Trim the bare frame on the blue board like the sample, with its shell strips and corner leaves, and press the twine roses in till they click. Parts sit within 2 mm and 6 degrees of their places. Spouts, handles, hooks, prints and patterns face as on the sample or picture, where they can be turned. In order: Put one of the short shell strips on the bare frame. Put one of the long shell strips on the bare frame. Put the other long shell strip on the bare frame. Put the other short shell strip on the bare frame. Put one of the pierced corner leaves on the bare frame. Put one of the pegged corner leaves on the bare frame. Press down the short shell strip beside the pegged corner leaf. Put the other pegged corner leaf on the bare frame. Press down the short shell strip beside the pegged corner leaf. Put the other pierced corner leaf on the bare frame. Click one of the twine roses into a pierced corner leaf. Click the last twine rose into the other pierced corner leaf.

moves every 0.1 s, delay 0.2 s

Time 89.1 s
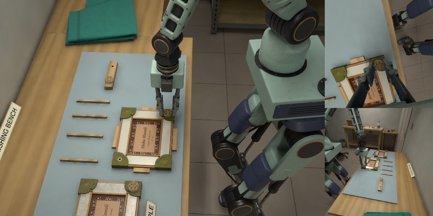C547 R499745474501600500600500493028e531594461

hold
hold
R500499500
R500494500
R499489501
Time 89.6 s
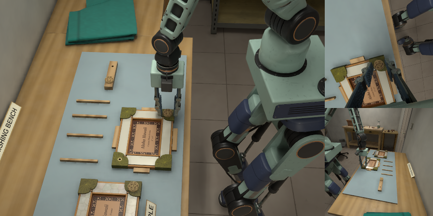C547 R499745474501600500600499493038e531594461

R494487505
R485487510500500500505
R474492519
R465497526
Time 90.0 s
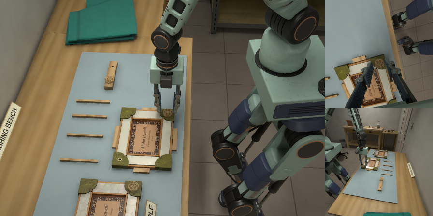C547 R498741475501600500600499493038e534592461

R460500530
R459500531
R459500531
R458499531
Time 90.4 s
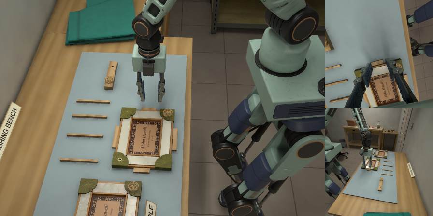C547 R481739488501600500600499493043e525598466

R458499531
R458500531
R460500530
R464500527500499501500
